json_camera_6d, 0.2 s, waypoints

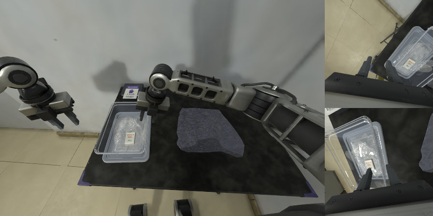R -61 44 492, -28 64 71, 96 18 22, 40. L -344 57 432, 0 67 74, 94 -26 23, 40. Base. Head -5 48. Camera 526, 0 -67 -74
{"right": {"position": [-0.061, 0.044, 0.492], "rotation": [-0.017, -0.746, 0.666, 0.959, 0.176, 0.221], "gripper": 0.040}, "left": {"position": [-0.344, 0.057, 0.432], "rotation": [-0.347, -0.695, 0.629, 0.938, -0.257, 0.233], "gripper": 0.040}, "base": [0.000, 0.000, 0.000], "head": [-0.089, 0.836]}

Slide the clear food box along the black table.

{"right": {"position": [-0.056, 0.044, 0.494], "rotation": [-0.018, -0.744, 0.668, 0.957, 0.181, 0.227], "gripper": 0.040}, "left": {"position": [-0.345, 0.057, 0.432], "rotation": [-0.347, -0.695, 0.629, 0.938, -0.256, 0.233], "gripper": 0.040}, "base": [0.000, 0.000, 0.000], "head": [-0.090, 0.835]}
